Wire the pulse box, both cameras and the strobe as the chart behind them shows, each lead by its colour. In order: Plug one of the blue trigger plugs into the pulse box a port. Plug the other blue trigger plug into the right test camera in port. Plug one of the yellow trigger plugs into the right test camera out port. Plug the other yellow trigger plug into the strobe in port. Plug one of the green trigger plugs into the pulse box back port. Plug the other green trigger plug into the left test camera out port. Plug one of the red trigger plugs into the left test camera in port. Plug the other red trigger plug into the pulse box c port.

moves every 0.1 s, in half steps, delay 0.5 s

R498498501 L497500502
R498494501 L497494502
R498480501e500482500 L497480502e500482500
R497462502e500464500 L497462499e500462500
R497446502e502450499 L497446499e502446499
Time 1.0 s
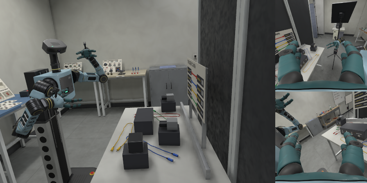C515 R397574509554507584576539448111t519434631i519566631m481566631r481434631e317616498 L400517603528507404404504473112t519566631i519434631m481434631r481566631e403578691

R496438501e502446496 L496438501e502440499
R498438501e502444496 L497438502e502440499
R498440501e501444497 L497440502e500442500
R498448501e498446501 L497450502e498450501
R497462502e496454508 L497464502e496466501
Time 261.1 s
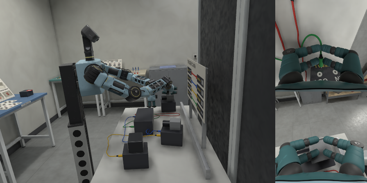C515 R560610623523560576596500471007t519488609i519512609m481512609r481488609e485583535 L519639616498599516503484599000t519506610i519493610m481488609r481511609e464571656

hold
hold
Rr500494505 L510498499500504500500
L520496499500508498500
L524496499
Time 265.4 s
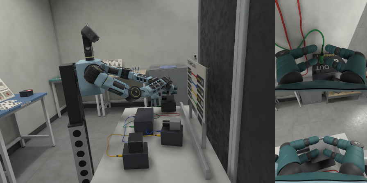C515 R559610623523560576596500471007t519488609i519512609m481513610r481487610e485583535 L525634613502599514496486599015t519516609i519484609m481484609r481516609e466568652

L466498480470416484500
L468498482471416490500
Rr500499502 L468498484470416494500e472528517
Rm500501501 L470498484472416498500
L469500488476414501500
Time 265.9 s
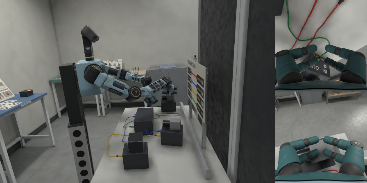C515 R559610623523560576596500471007t519488609i519512609m481513610r481487610e485583535 L518631608515599503440507579016t519516609i519484609m481484609r481516609e460572663

L469502488477414505500
L469502490479414507500
R500514498m500500501 L471502492481414510500
L470504494482412512500
L470508496484412516500e486528484
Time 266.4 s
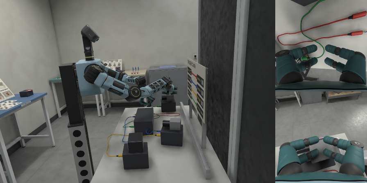C515 R559610623523560576596500471007t519488609i519512609m481513609r481487609e485583535 L511630604523597494406524525016t519516609i519484609m481484609r481516609e453579668

L470510498488412519500
Rr500500502 L470512500489414521500
L467514502493414521500
L468516502496414520500
Rm500499500 L467520504500414518500
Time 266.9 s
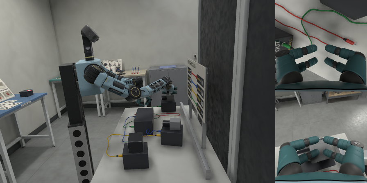C515 R559610623523560576596500471007t519488609i519512609m481513609r481487609e485582535 L504630602521598494410517460016t519516609i519484609m481484609r481516609e448587667

L467522504500420516500
Rr500500501 L471526504500430512500e480522485
L476532501501452508500
L480536499
L488528498
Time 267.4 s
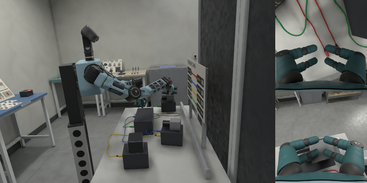C515 R559610623523560576596500471007t519488609i519512609m481513609r481487609e485583535 L497633602509600497452502412016t519516609i519484609m481484609r481516609e445593662

L494516499500498500500
hold
Rr500501502
hold
L502502498
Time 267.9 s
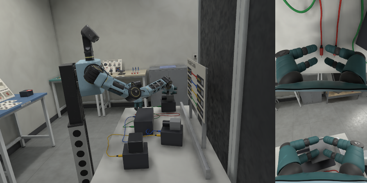C515 R559610623523560576596500471007t519488609i519512609m481512609r481487609e485583535 L491640603503600499490500401016t519516609i519484609m481484609r481516609e440598659

R500514498 L506516497
L512532498502498498500
L510542497
L506540499
Rm500500501 L502532500
L500524500
L500514500
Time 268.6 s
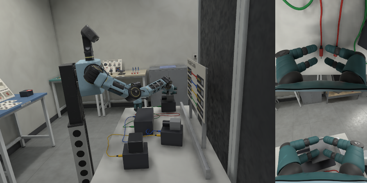C515 R559610623523560576596500471007t519488609i519512609m481512609r481488609e485583535 L491642603503600499490500400016t519516609i519484609m481484609r481516609e439599659

hold
hold
L500502500
Rr500500502
hold
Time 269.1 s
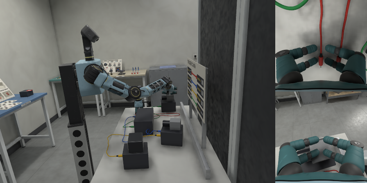C515 R559610623523560576596500471007t519488609i519512609m481512609r481488609e485583535 L492649603503600500491501400016t519516609i519484609m481484609r481516609e439600658

hold
Lt500495500i500505500m500505500r500495500
hold
Lt500495500i500505500m500505500r500495500
Lt500495500i500505500m500505500r500495500
Lt500495500i500505500m500499500r500501500
Lt500495500i500505500m500499500r500501500
Lt500495500i500505501
Lt500494500i500505500
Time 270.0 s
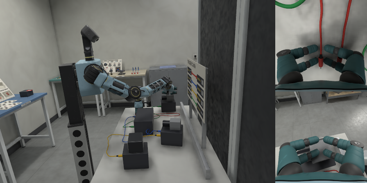C515 R559610623523560576596500471007t519488609i519512609m481512609r481488609e485583535 L492650603503600500491501400009t519512609i519487609m481487609r481513609e438600658

Rm500500502 Lt500494499i500506499
Lt500498497i500503497m500502499r500498499
Rr500499502 L502504500t500496496i500506495m500505498r500495498
Li500507494m500506497r500494497
Rm500501501 Li500507496
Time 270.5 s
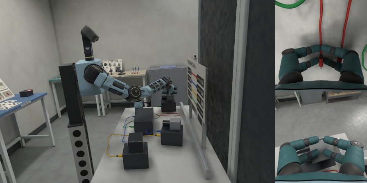C515 R559610623523560576596500471007t519488609i519512609m481512609r481488609e485583536 L492650603503600500491501400000t519506610i519492610m481487609r481513609e438600658

Lr500496498
hold
hold
L500496500
L502488502
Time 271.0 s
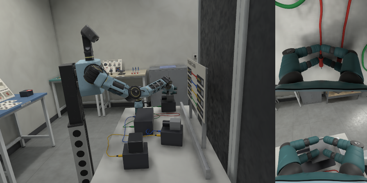C515 R559610623523560576596500471007t519488609i519512609m481512609r481488609e485583535 L492650603504600500491501400000t519506610i519493610m481488609r481511609e438600657

L506472503500504500500
L509458505500510500500
L513454506500528500500
L517456506502550502500
Rm500502502 L521460507502570502500e538464517
L523466509503580504500
L525472511501586504500
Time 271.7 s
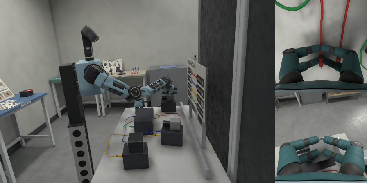C515 R559610623523560576596500471007t519488609i519512609m481512609r481488609e485583535 L493647603504600500490501401000t519506611i519493610m481489609r481511609e439600658

L523476511501588504500
L523480513499588504500
Rr500500502 L520484515500588502500
L520488517500588502500
L520492519500588502500
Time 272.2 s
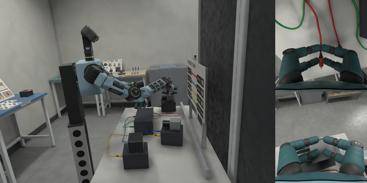C515 R559610623523560576596500471007t519488609i519512609m481512609r481488609e485583535 L497638604503600500449501414000t519506611i519493610m481489609r481511609e445594661

L520494521500588502500
L519496523500588500500
L519496525500590500500
L519498525500590500500e512470520
L521500527498588500500
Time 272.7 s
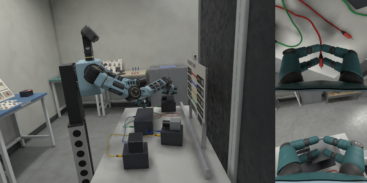C515 R559610623523560576596500470007t519488609i519512609m481512609r481488609e485583535 L501635607500600500407500463000t519506611i519493610m481489609r481511609e450587664

L523502529494588499500
Rm500502502 L522504531492588499500
L524506533490588499500
L526506534488588497500
L528510534489588495500
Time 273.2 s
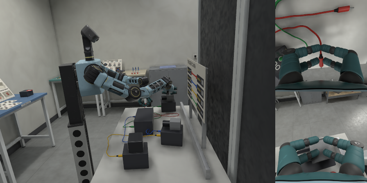C515 R559610623523560576596500470007t519488609i519512609m481512609r481488609e485583535 L505634613500600499404500529000t519506611i519493610m481489609r481511609e453581667

Rm500503502 L530512534487588492500
L532514532487586492500
L534516533487580492500
Rr500499502 L535518529491568491500
L538518521495548493500
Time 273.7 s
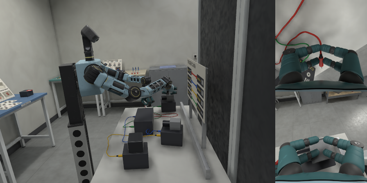C515 R559610623523560576596500470007t519488609i519512609m481512609r481488609e485583535 L510635619499600493442505581000t519506611i519493610m481489609r481511609e453577672

L537518513499528496500
L526512505
L514506502
L504502501500500498500
L502500500
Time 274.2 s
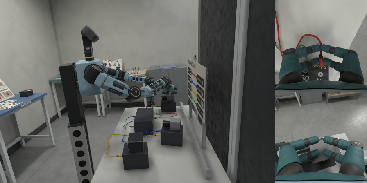C515 R559610623523561576596500470007t519488609i519512609m481512609r481488609e485583535 L517638626498599485497515599000t519506611i519493610m481489609r481511609e453575673

hold
Rm500502503
hold
Rr500498502
L502500498
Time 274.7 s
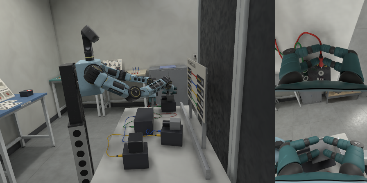C515 R559610623523560576596500470007t519488609i519512609m481512609r481488609e485583535 L521640627498599484506516599000t519506611i519493610m481489609r481511609e455575670

hold
Rm500503503
hold
Rr500499503
hold
L504500499500502502500
L514498500501506506500
L520496501501508506500
Rm500503503 L520496499
L518498498500502502500
L516498498
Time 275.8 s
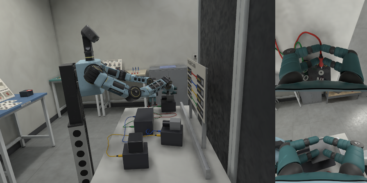C515 R559610623523560576596500471007t519488609i519512609m481512609r481488609e485583535 L522640627498599484506516599000t519506611i519493610m481489609r481511609e455575670

Rm500504503 L514500498
L508500499
hold
hold
L504500501
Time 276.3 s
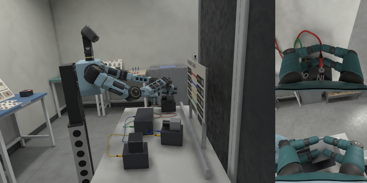C515 R559610623523560576596500470007t519488609i519512609m481512609r481488609e485583535 L525639627495599485509516598000t519506611i519493610m481489609r481511609e459574665

L508500499t500492494i500510493m500508495r500492495
L512500500t500489491i500515487m500513490r500486490
L514500498t500487488i500518483m500516486r500484486
L516500498
L518500498t500488490i500516486m500513490r500487489
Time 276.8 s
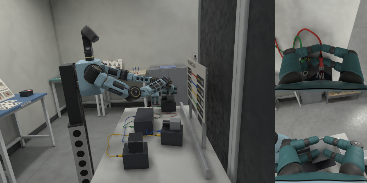C515 R559610623523560576596500470007t519488609i519512609m481512609r481488609e485583535 L527639627495599484508516598000t519506611i519493610m481489609r481511609e460573664

L518500498t500490492i500513489m500510493r500490492
Rr500497502 L518502498t500491492i500512490m500509493r500492494
Rm500503503
Lt500493494i500509493m500506496r500495496
L504502499t500495496i500506496m500503499r500498499
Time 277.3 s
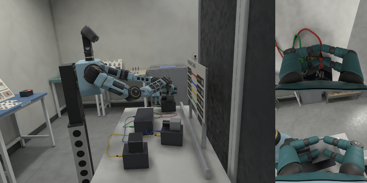C515 R559610623523560576596500470007t519488609i519512609m481512609r481488609e485583535 L528639627495599484508516598000t519505610i519494610m481491607r481509608e461573662

R502516498m500502503 L498502498m500502499
L496502499i500506496
Rr500497503
hold
hold
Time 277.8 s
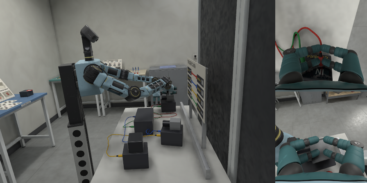C515 R559610623524560576596500471007t519488609i519512609m481513609r481489609e486583536 L530639627495599484508516598000t519505610i519494610m481490608r481509607e462572659

R500514498 L500502498t500495497i500506496
L502500498t500499497i500502497m500501499r500499500
L502498498t500506498i500496498m500497500r500504501
R501510496m500504503 L500494502t500509499i500491499m500494501r500506502
R498492484 L489480509t500509500i500491500r500506501
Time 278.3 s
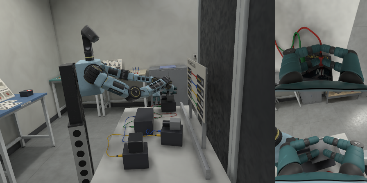C515 R559610623523560576596500471007t519488609i519512609m481512609r481488609e485583535 L530639627495599484509516598000t519506610i519493610m481490608r481510607e461572661

R494470467500500498500 L475464519502498496500m500496501r500504501e479488552
R486450436493492493500 L452458530507494479500t500503500
R478440406483482488500m500499499r500501499 L430462540509490459500
R472444384472470482500m500497498r500502498 L412474545511486441500
R471454375465462477500 L407484547515484431500
R474466374457456474500 L403492548515482431500
